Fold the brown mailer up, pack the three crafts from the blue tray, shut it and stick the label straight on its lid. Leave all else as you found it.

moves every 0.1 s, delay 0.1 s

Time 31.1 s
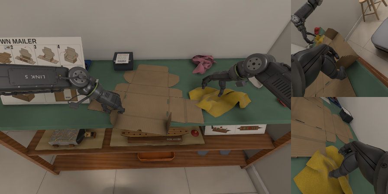C546 R573602364500600499433500574062t513501604i518575605m503577605r490577602l477577591e611567278 L464607337502599514401500516015t514480591i514442592m505464562r492466555l482467550e394532289 E498545

R498531503501508500500t500506500i500497500m500499500 L500502499t500498500i501505500
R499524500t500502500i500499500m500499500 Lt500497500i500505500
R499520499t500507500i500497500m500497500 L500501499t500496500i500505500
R499515499t499500500i500501500 Lt500496500i500505500
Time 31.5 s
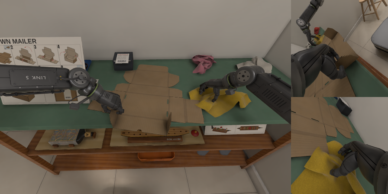C546 R572612365500600500440500580057t513505604i518573605m503576605r490575602l477574592e611571277 L465608337502599514401500516009t514478591i515448592m505464562r492466555l482467550e394533290 E498545

L500501499i501505500
Ri500502500 Lt501497500i501505500
Lt500497500i501505500
Rt500499500 L499500499t500500499
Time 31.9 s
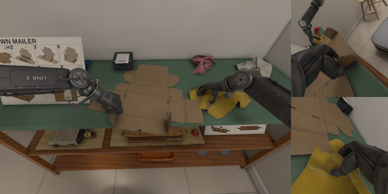C546 R572615365500600500440500580056t512505604i518574605m503574605r490574602l477574592e610573277 L465608337502599514401500516003t515474591i516453592m505464562r492467555l482467550e394533290 E498545

Lt500499498i500502498
Lt501496497i501503496m500500498r500500498l500500498
Lt501492496i501506495m500500497l501500498
Lt501493497i501505497r500500497
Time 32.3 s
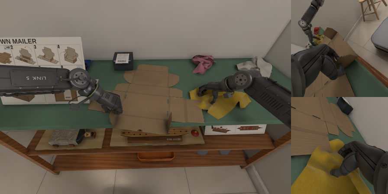C546 R572615365500600500440500580056t512505604i518574605m503574605r490574602l477574592e610573277 L464608337502599514401500516000t515472589i517457589m505464561r492466555l482467549e394533290 E498545

Lt501493498i501505499m500500497l501499498
Li501505498m500500497r500500498
Lt500492497i500506497r500500498l500500498
Lt500491497i499507496m500500497r500500498l500500498
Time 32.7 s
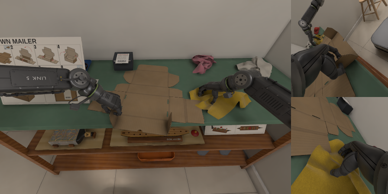C546 R572615365500600500440500580057t512505604i518574605m503574605r490574602l477574592e610573277 L464608337502599514401500515000t516471590i519458590m505463558r492466552l483466547e394533290 E498545

Rt500505500i500495500m500495500r500495500l500497500 Lr500500498
R500500499l500497500 Lr500500498l500500498
Rt500505500i500495500m500495500r500495500l500498499
Rt500505500i500495500m500495500r500495500l499501499 Lt501491496m500500498r500499498l500499498
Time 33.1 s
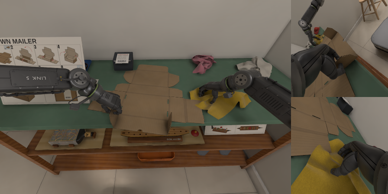C546 R572615365500600500440500580049t512509604i518570605m503570605r490570602l478569593e610573277 L464608337502599514401500516000t515471590i517459590m505463556r492466550l482467544e394533290 E498545

Rt500504500i500495500m500495500r500495500l499502498
Rt500504500i500495500m500495500r500495500
Rt500504500i500495500m500495500r500495500l499506498 Lm500500498r500499499
Rt500504500i500495500m500495500r500495500
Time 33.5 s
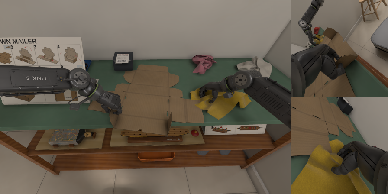C546 R572615365500600500440500580039t512513604i518564605m504564605r490565602l477570592e610573277 L464608337502599514401500516000t515471590i517459590m505462555r492466548l482466543e394533290 E498545

Rt500504500i500495500m500495500r500495500
Rt500504500i500495500m500495500r500495500
Rt500504500i500495500m500495500r500495500 Lm500500498r499499499l500499500
Rt500504500i500495500m500495500r500495500
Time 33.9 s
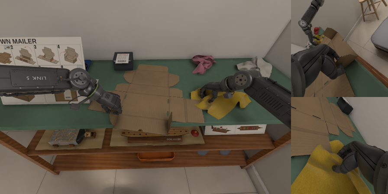C546 R572615365500600500440500580028t513518605i518558605m504558605r490558602l476575591e610573277 L464608337502599514401500516000t515471590i517459590m505462554r492465547l482465543e394533290 E498545

Rt500504500i500495500m500495500r500495500
Rt500504500i500495500m500495500r500495500
Rt500504500i500495500m500495500r500495500
Rt500504500i500495500m500495500r500495500
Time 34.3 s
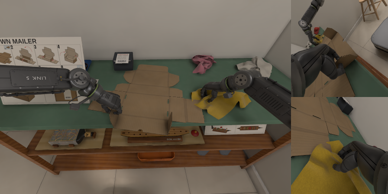C546 R572615365500600500440500580018t513522605i518552605m504552605r490552602l476575591e610573277 L464608337502599514401500516000t515471590i517459590m505461553r491464547l482465543e394533290 E498545

Rt500504500i500494500m500495500r500495500
Rt500505500i500494500m500495500r500495500
R499498499t500505500i500494500m500495500r500495500
Rt500505500i500493499m500495500r500495500
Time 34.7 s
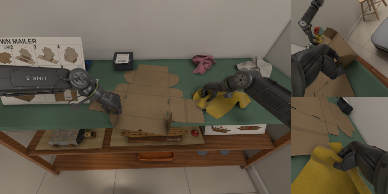C546 R572615365500600500440500580007t513527605i518546606m504546605r490546602l476575591e610573277 L464608337502599514401500516000t515471590i517459590m505461553r491464547l482465543e394533290 E498545

R502496500t500505500i500493498m500495500r500495500
R506494503t500506500i500494498m500495500r500494500
R511493505t500506500m500495500
R515492507t500508499
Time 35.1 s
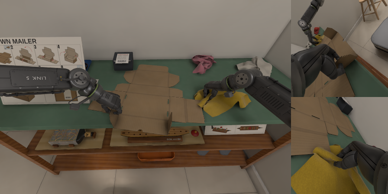C546 R573614366500600500441500580000t513529606i518541605m503542606r490540603l476575591e610572277 L464608337502599514401500516000t515471590i517459590m505461553r491464547l482465543e394533290 E498545

R519492508t500509497m500497498l500498500
R522493509t501516494i498493497m500494497
R523493509t501520492i498490496m501493496l500498501
R524494509500500499500l500498500
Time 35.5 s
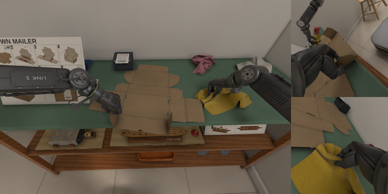C546 R579612368499600500440500580000t513531605i518543606m503540606r490538602l476573591e610572278 L464608337502599514401500516000t515471590i517459591m505461553r491464547l482465543e394533290 E498545

R521494507
R514496504l501500500
Rl500499500
hold
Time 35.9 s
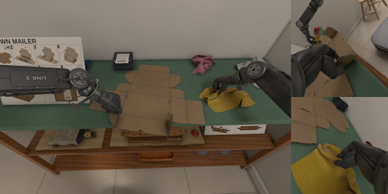C546 R586611371500600500440500580000t513532605i518542606m504540606r490538602l477572592e609571280 L464608337502599514401500516000t515471591i517458591m505462552r491464547l482465543e394533290 E498545

Rl500499500
Rl500499500
R500499499
R504500504
R509500508
R512502512
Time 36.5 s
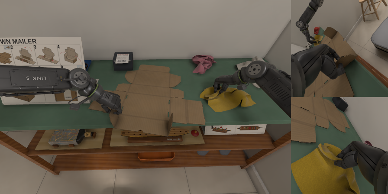C546 R587611372500600500440500580000t513532605i518542606m504540606r490538602l477570592e609571280 L464608337502599514401500516000t515471591i517458591m505462552r491464547l482465543e394533290 E498545

R513503513
R511506511
R508509507
R504508504
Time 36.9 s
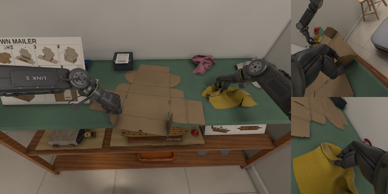C546 R591612376500600500440500580000t513532605i518542606m504540606r490538602l477570592e605571284 L464608337502599514401500516000t515471591i517458591m505462552r491464547l482465543e394533290 E498545

hold
hold
R500500499
hold
hold
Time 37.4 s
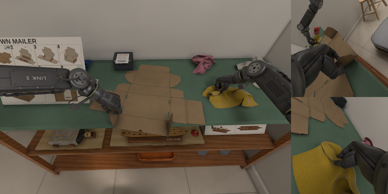C546 R591614376500600500440500580000t513532605i518542606m504540606r490538602l477570592e604572285 L464608337502599514401500516000t515471591i517458591m505462552r491464547l482465543e394533290 E498545

hold
R500499499t501516494i499491497m500496497r500502500
R500498499t500504498i500503500m499506499r499507500l500499500
Rt500488499i500516501m499516500r499521501l500498500
Rt500482499i500523500m499523500r499525500
R499497499t500481500i500521499m500519500r500519500
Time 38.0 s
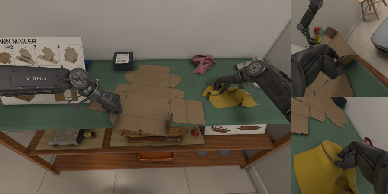C546 R592614376500600500440500580009t513528604i517549607m503550606r489551603l477568592e604571285 L464608337502599514401500516000t515471591i517458591m505462552r491464547l482465543e394533290 E498545

R499496499t500489500m500511499e500496502
R499494499i500504499r501504499
R499491499
R499480499
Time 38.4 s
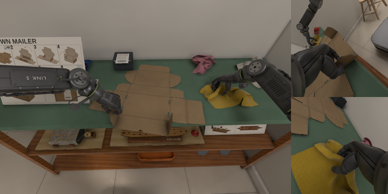C546 R592613376500600500440500580039t513513604i517566605m503565605r489565602l477568592e605571285 L464608337502599514401500516000t515471591i517458591m505462552r491464547l482465543e394533290 E498545

R497468498500499500500r500501500
R489458491501494500500
R477454482501487500500
R462459470502477500500
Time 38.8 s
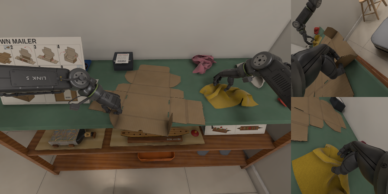C546 R590603375500600500438500578040t513513604i517565605m503565605r489566602l477568592e606568285 L464608337502599514401500516000t515471591i517458591m505462552r491464547l482465543e394533290 E498545

R449466460503469499500e513487488
R442472453503465499500e514483487
R439475451503463499500e511480491
R442478453502465500500e507481495
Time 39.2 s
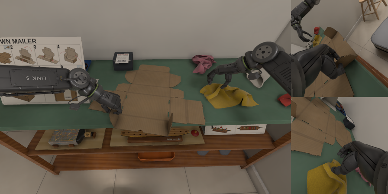C546 R575592364501600505416499555040t513513604i517565605m503565605r489566602l477568592e610563281 L464608337502599514401500516000t515471591i517458591m505462552r491464547l482465543e394533290 E498545

R448481458502468500500e503481500
R464487470501478500500
hold
hold
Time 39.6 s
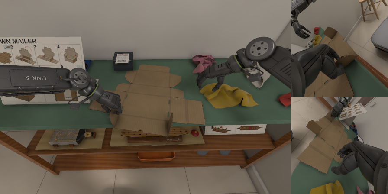C546 R560586352501600508403499526040t513513604i517565605m503565605r489566602l477568592e612557279 L464608337502599514401500516000t515471591i517458591m505462552r491464547l482465543e394533290 E498545

R497499497499498501500
R499499498
hold
hold
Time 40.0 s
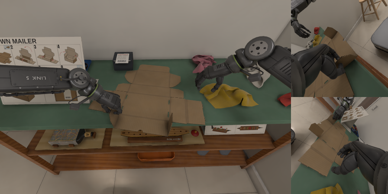C546 R558586351500600507403498523040t513513604i517565605m503565605r489566602l477568592e612557279 L464608337502599514401500516000t515471591i517458591m505462552r491464547l482465543e394533290 E498545

R485501489501499500500t500501500r500497500l500497500
R471502478502498499500t500506500i500497500m500499500
R455504467503498499500t500502500i500498500m500498500r500498500l500499500
R447505461503497499500t500503500m500499500r500499500l500499500
R442505457503497499500t500508499i500496500m500497500r500499500
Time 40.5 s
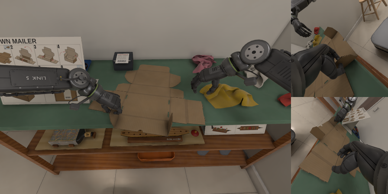C546 R552587346501600508402499522035t513516604i517564605m503564605r489563602l477565592e613557278 L464608337502599514401500516000t515471591i517458591m505462552r491464547l482465543e394533290 E498545

R440506456503497499500t500502500i500499500m500499500e494502508
R441508456503497499500t500507499i500496500m500498500e490501513
R445511460502497499500t500496500i500501500
R460519469502497500500
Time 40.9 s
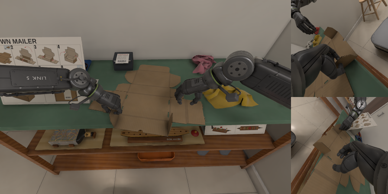C546 R533589333503599512402500519029t513520604i517561605m503562605r489563602l477565592e612558280 L464608337502599514401500516000t515471591i517458591m505462552r491464547l482465543e394533290 E498545

R475528480
R488534490
R495534495m500501500
R498525498
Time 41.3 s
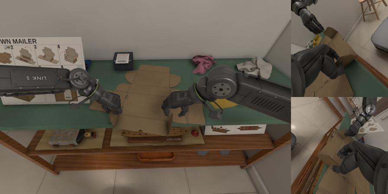C546 R523597326503599514401500517032t513517604i517562605m503562605r489563602l477565592e610561282 L465608337503599514401500516000t515471591i517458591m505462552r491464547l482465543e394533290 E498545

hold
R500505499
hold
hold
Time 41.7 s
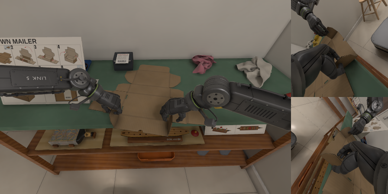C546 R522603326502599514401500517033t513517604i517562605m503562605r489563602l477565592e609564282 L464608337502599514401500516000t515471591i517458591m505462552r491464547l482465543e394533290 E498545

hold
R500500499t500504500i500496500m500495500r500495500l500495500 Lt502490495i501508495
hold
R500501499i500496500m500495500r500495500l500495500 Li501509494
R500502499t500503500i500496500m500495500r500495500l500495500 Li501509494
